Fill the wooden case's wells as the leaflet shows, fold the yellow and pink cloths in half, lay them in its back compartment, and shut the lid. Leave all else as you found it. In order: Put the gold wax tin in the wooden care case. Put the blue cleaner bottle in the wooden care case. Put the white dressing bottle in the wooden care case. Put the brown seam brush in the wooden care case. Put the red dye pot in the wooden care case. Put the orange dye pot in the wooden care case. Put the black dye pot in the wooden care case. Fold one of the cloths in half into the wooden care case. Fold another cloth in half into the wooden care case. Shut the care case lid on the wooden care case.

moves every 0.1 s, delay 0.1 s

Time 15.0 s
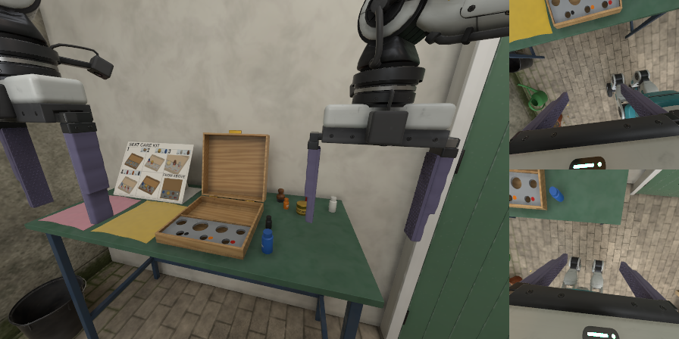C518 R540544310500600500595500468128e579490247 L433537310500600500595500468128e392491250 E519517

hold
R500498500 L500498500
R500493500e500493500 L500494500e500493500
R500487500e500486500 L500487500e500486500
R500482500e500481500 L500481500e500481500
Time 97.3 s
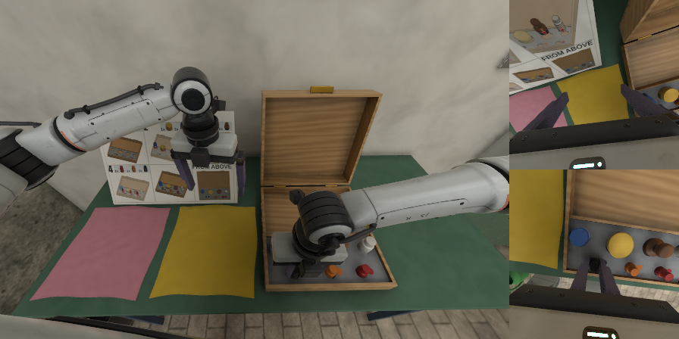C547 R526628282500600500600500501022e598540282 L476602325500600500599500485128e406551301 E508546

hold
R500500500500500500516 L500500500500500500460
L500500500500500500460
L500500500500500500460
L500500500500500500460
L500500500500500500460
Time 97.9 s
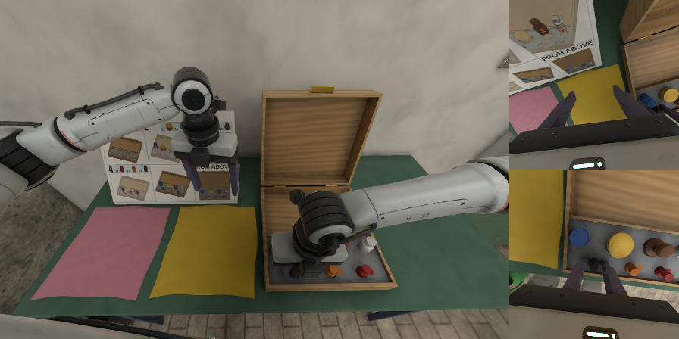C547 R526628282500600500600500501038e598541282 L476602325500600500599500485088e406551301 E508546

L500500500500500500460
L500500500500500500460
L500500500500500500471
hold
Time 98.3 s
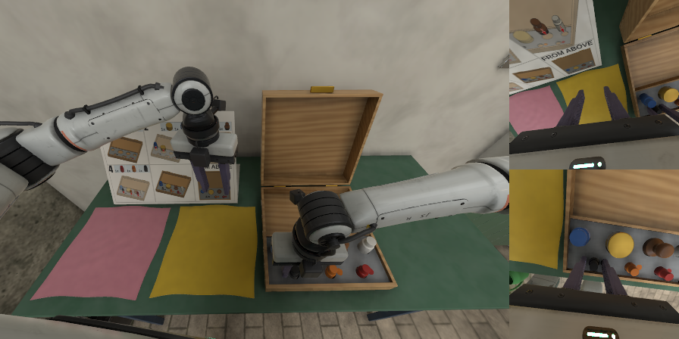C547 R526628282500600500600500501038e598540282 L476602325500600500599500485048e406551301 E508546

hold
hold
hold
hold
R499490500500502500500 L497502498500504500500
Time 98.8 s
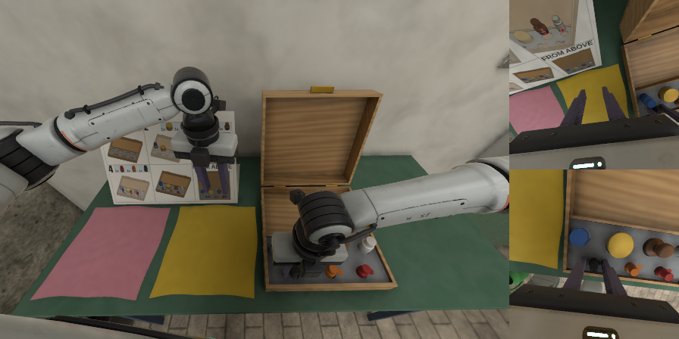C547 R526628282500600500600500501038e598540282 L476602325500600500599500485040e406551301 E508546

R497476500500505500500 L492505494500510500500
R493474499500511500500 L488507492500515500500
R490482498500516500500 L486508491500517500500
R489489497500518500500 L486509490500517500500
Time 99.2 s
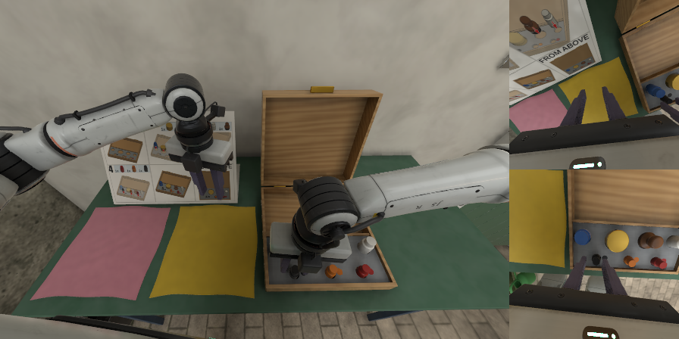C547 R524619282500600500599500488038e598537282 L472604323500600500595500469040e403551299 E508546

R489492498500518500500e489494505 L486508490500517500500
R489493498499518500500 L486508491500517500500e486500490
R489494499499518500500 L487508491499518500500e486497490
R489496500500518500500 L487508491500518500500
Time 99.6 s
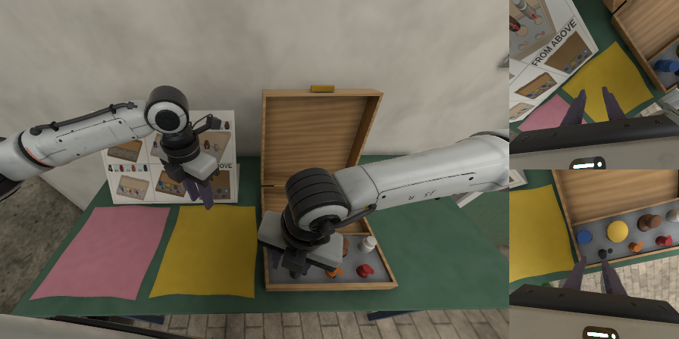C547 R519615281500600500592500461038e593534285 L466607318500600500583500445040e396553294 E508546

R489497501500519500500 L487508491500517501500
R488497503500519500500 L487507492500517501500
R488499505500518500500 L487508491500517500500
R489500507500518500500 L487508491500517500500
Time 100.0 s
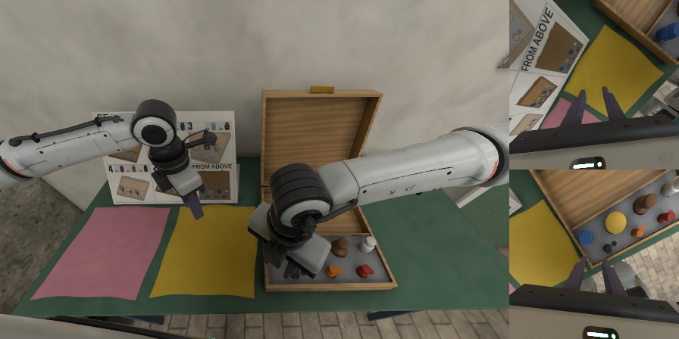C547 R514614282500600500577500436038e588534287 L460611314500600500565500424040e390552290 E508546

R489501509500518500500 L487507491500518500500
R488502510501518500500 L487508491499518500500
R488502512501518500500 L487508491499517500500
R489503514500518500500 L486508491500517500500
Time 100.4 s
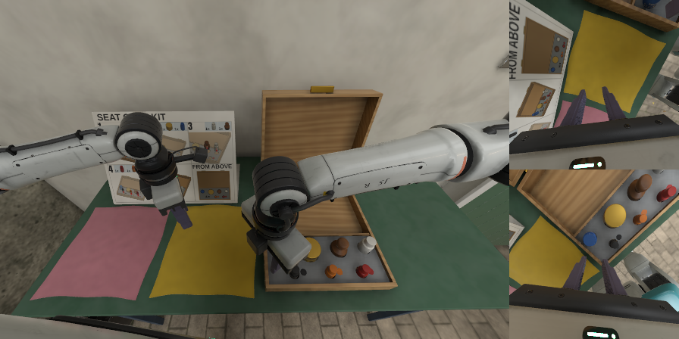C547 R508615286500600500556500417038e583534289 L454614310500600500542500409040e385552284 E508546

R489505516500518500500 L486508491500517500500
R488506517501518500500 L486508491500517500500
R489507518501519500500 L486508491500518500500
R489507518500519501500 L487508491500517500500
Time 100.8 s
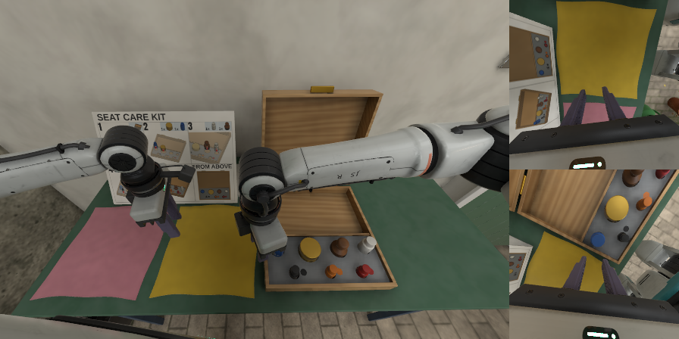C547 R503617293501600500531500405038e578536290 L448618306500600500516500401040e379551278 E508546

R489506518500518501500 L488507491500514500500
R489505517501516500500 L492504495500509500500
R490505515501514500500 L497502498
R494504510501510500500
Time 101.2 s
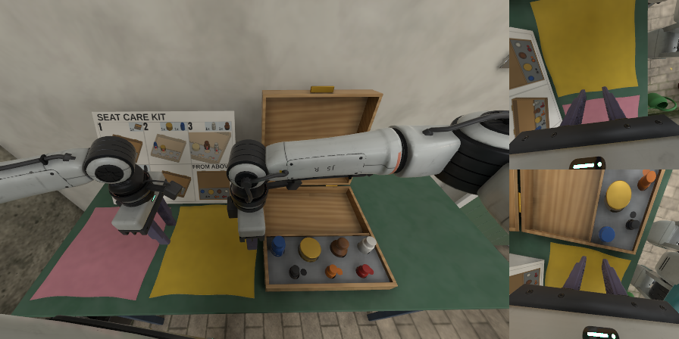C547 R499620301501600500504500400038e572539291 L444620304500600500498500400040e375550272 E508546

hold
hold
hold
hold
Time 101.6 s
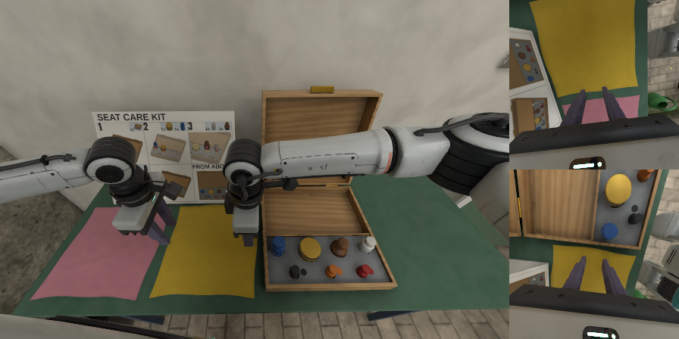C547 R498621302501600500498500400038e570540291 L444621303500600500498500400040e375550272 E508546

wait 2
R501499501
hold
R500500500
hold
R499504500 L500503500
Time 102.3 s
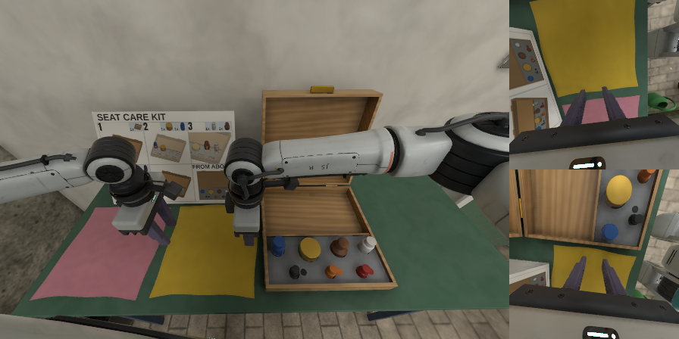C547 R498620302501600500498500400038e571539291 L444621303500600500498500400040e375550272 E508546

R499516500 L499515500
R498525499499499501500 L498525500
R498527499 L498526500
R499524500 L499523500
